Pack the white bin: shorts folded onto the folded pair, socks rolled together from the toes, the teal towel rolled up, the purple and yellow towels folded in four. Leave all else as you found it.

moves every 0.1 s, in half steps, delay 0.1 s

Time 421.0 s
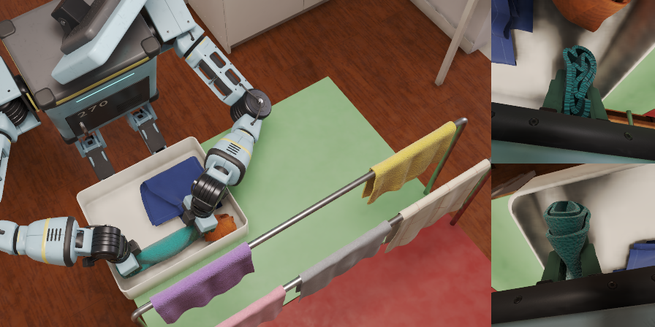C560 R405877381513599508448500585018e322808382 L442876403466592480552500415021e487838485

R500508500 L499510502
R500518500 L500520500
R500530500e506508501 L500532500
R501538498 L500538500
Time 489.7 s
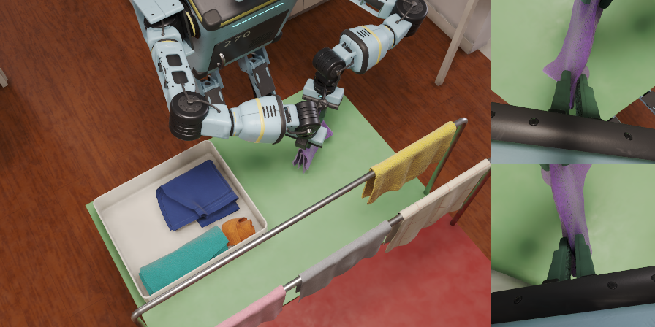C560 R529861469508597521592501461008e449790448 L537861490491598480408500538009e603812548

hold
hold
hold
R493490497498506499500 L497490497500506500500
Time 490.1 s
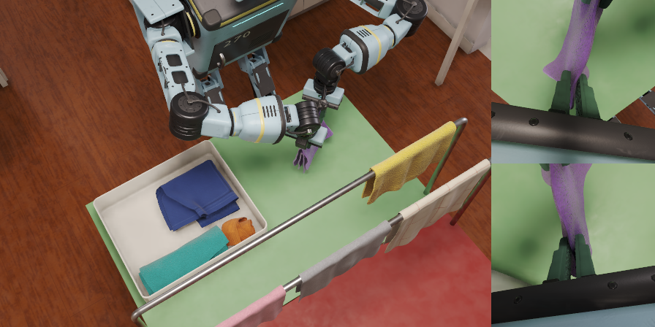C560 R529861469508597521592501461008e449790448 L537861490491598480408500538009e603812548

R485478495498514499500e479476497 L495478491500514500500
R475464493500520500500 L491466487500522500500
R467456492499526502500 L486460483500526500500
R465456491499528502500 L484458477500528500500
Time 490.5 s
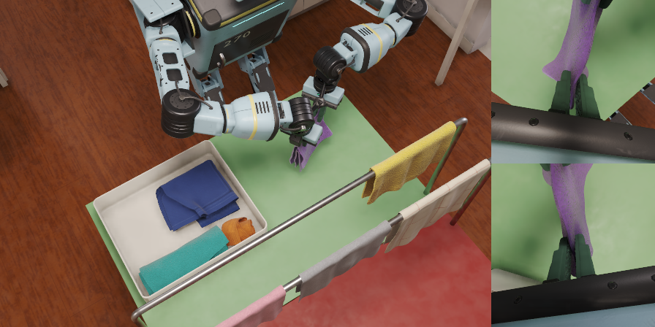C560 R525855468511597520587500451008e445786448 L536855488489597481413500549009e602810546

R465458491500528500500 L481460478500528500500
R465460491498528499500 L482460477500528500500
R464462488498528499500 L481462474501528498500
R460464486500528500500e450472504 L477464472498528499500
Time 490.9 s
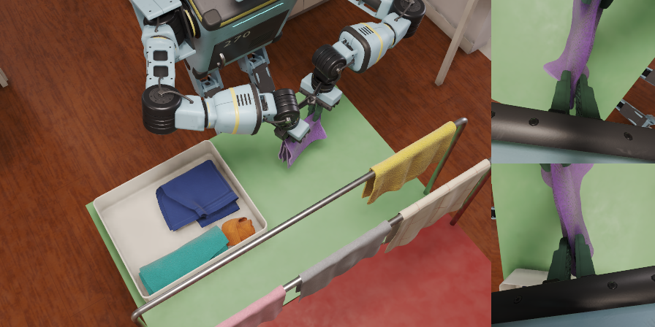C560 R517846466515598516575499434008e434780447 L532846483485598484425499566009e599805541

R456462485500528500500 L473464468500528500500
R455464482500528500500 L472464465500528500500
R455468482502526501500 L470468465500526500500
R463476485501522503500 L475478469500522500500
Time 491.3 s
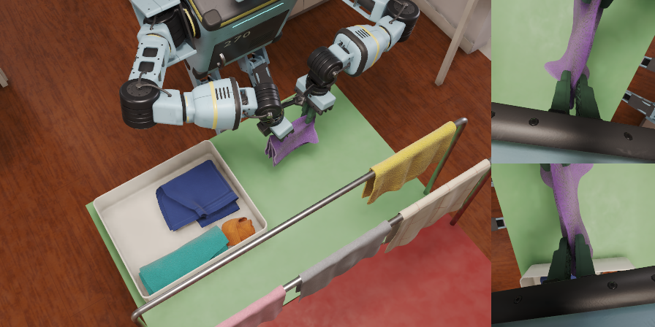C560 R508838462519597513559499420008e422775448 L526838475482597487441499580009e593801534

R474486489499516502500 L482484477498516499500
R487494494 L492492490498508499500e489488491
R496498498
R500500500500502500500
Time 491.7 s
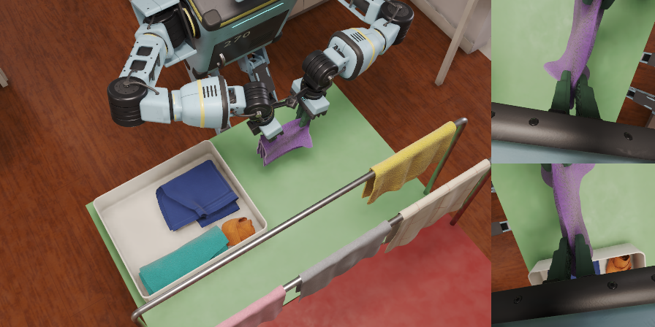C560 R503835460519597511552500414008e415774449 L522835471481597488448500586009e588799529

hold
hold
hold
hold
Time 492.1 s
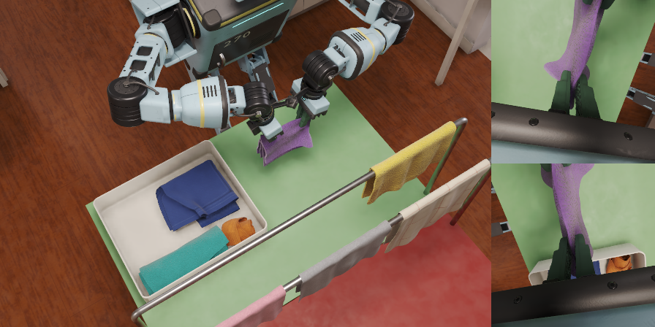C560 R503835460520597511551500414008e415774449 L522835471481597488448500586009e588798529

hold
B500499500
B500497500
B500495500
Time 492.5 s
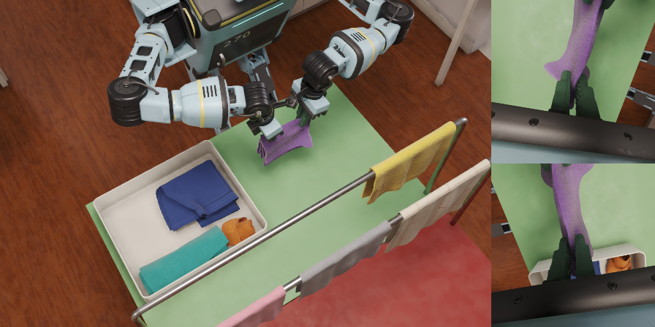C560 R503835460519597511551500414008e415774449 L522835471480597488448500585009e588798529

B500492500
B500489500
B500486500
B500483500
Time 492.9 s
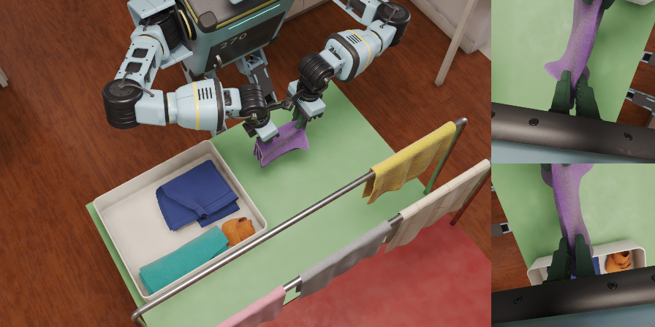C560 R500835458519597511551500414008e412774447 L519835469480597488448500585009e585798527

B500481500
B500478500
B499476500
B499474500
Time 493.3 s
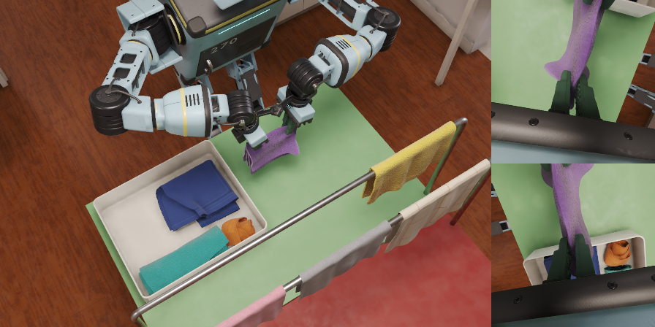C560 R492835453519597511551500414008e405774443 L511835465480597488448500585009e578798523

B500472499
B500469499
R499500497 B500467500
B500466500
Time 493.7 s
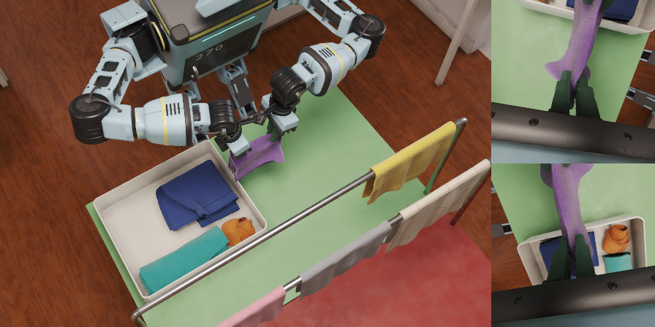C560 R481835446519597511551500414008e394774437 L500835458480597488448500586009e567798516

L500500500 B500465500
B499464500
B499463500
B500462500
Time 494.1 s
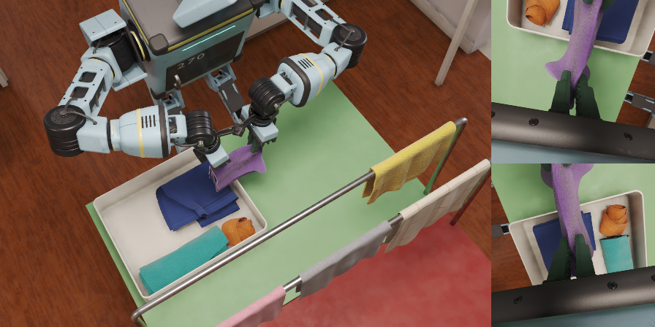C560 R467835438520597511551500414008e380774429 L486835450480597488448500586009e553798509

B500462500
B500461500
B500461499
B499461499
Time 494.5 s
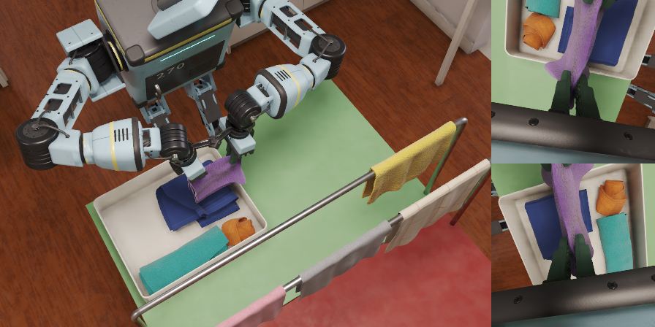C560 R452835430520597511551500414008e366774420 L471835441480597488448500586009e539798500

B499462500
B500463500
B500463500
B500464500
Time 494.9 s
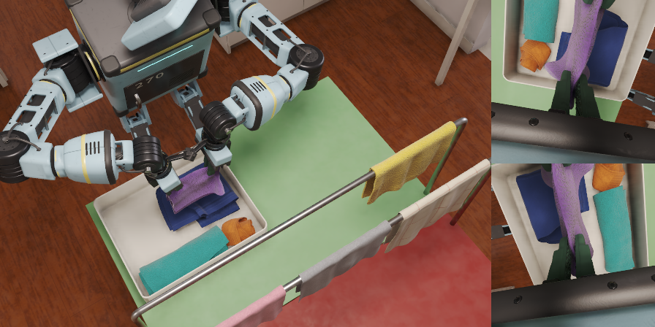C560 R437835421520597511551500414008e351774412 L456835433481597488448500586009e524798491

B500465500
B499466500
B499468500
B500470500
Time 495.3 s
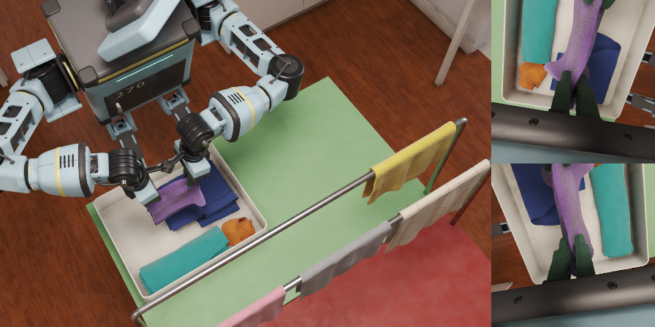C560 R424835413520597511551500414008e337774404 L443835425480597488448500586009e510798483

B500472499
B500474500
B500477500
B500479500
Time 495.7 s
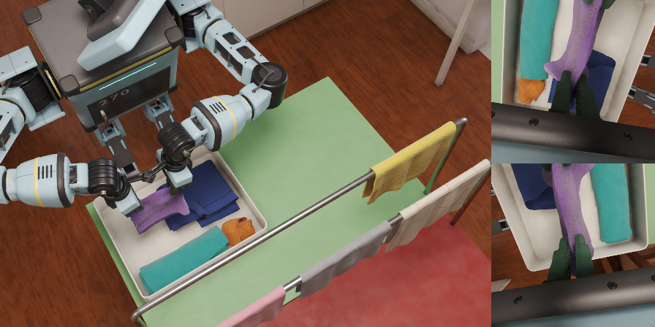C560 R413835407520597511551500414008e326774397 L432835418481597488448500586009e499798477

B500481500
B500484500
B499486500
B499489500
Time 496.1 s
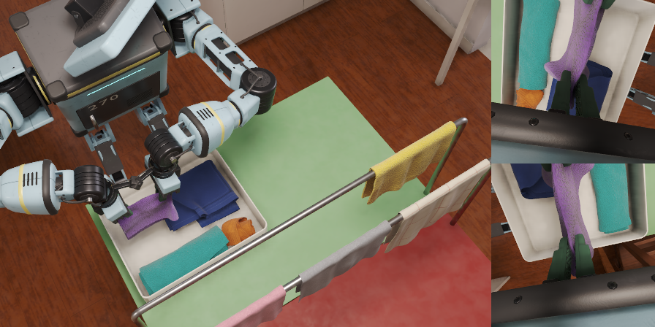C560 R406835403520597511551500414008e319774393 L426835414481597488448500586009e492798472

B500492500
B500495500
hold
hold
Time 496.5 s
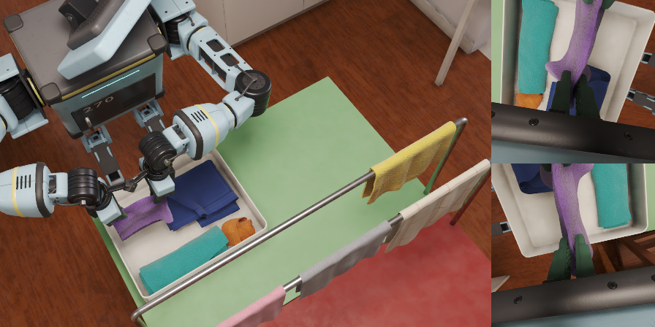C560 R404835401520597511551500414008e316774391 L423836413481597488448500586009e489798471

hold
R500500500500500500500 L500500500500500500500
hold
hold
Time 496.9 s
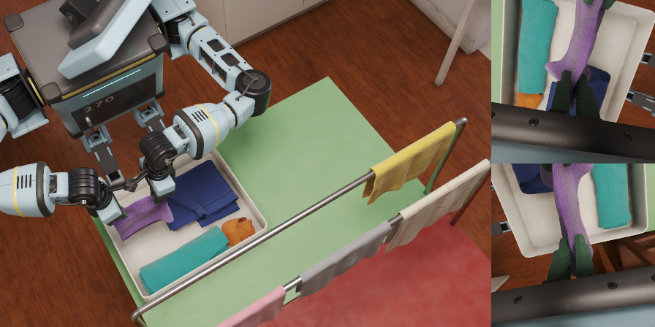C560 R404835402520597511551500414008e316774391 L423835413480597488448500585009e489798471

hold
hold
hold
hold
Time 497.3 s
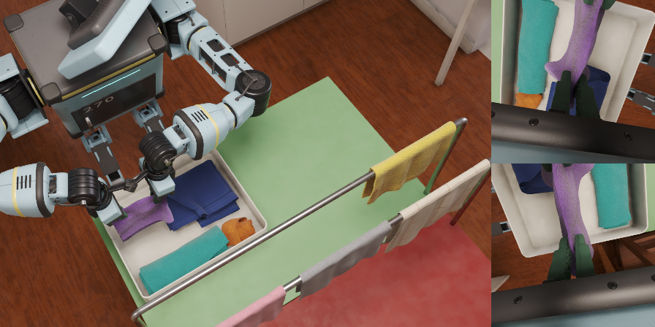C560 R404835402520597511551500414008e316774391 L423836413480597488448500585009e489798471

hold
hold
hold
hold
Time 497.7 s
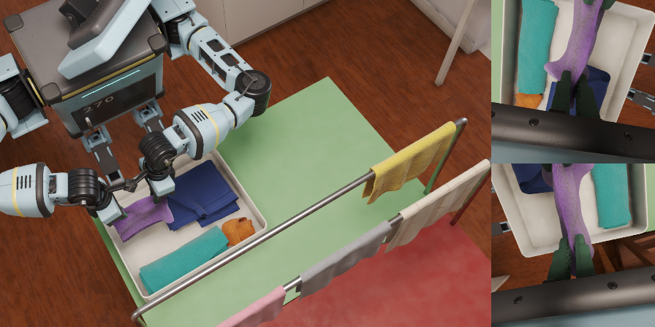C560 R404835402520597511551500414008e316774391 L423836413480597488448500585009e489798471

hold
hold
hold
hold
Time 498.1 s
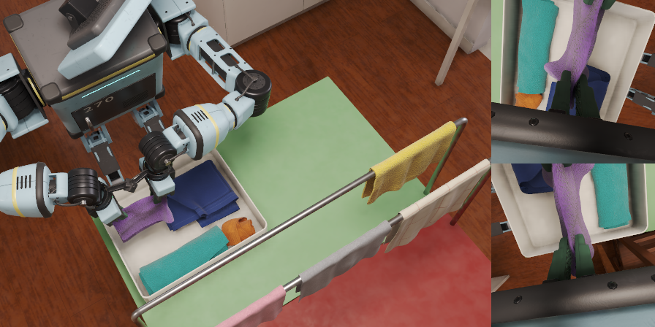C560 R404835402520597511551500414008e316774391 L423836413480597488448500585009e489798471

hold
hold
hold
hold
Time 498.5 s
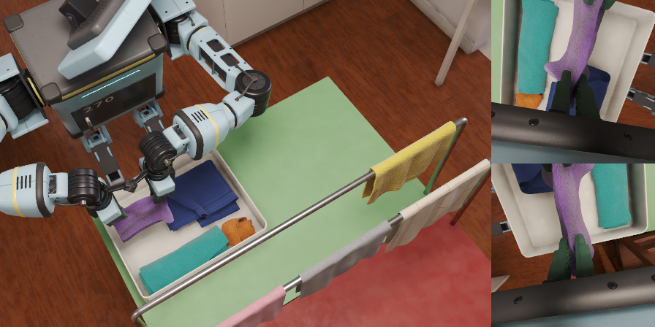C560 R404835402520597511551500414008e316774391 L423836413480597488448500585009e489798471

hold
hold
hold
hold
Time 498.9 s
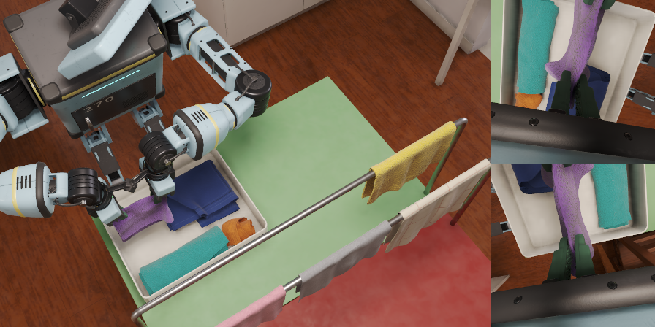C560 R404835402520597511551500414008e316774391 L423836413480597488448500585009e489798471

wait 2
R501508494 L500508496
R501516487 L501516487
R500526480 L502526481
R500532476 L502532477
R500536476 L502536477
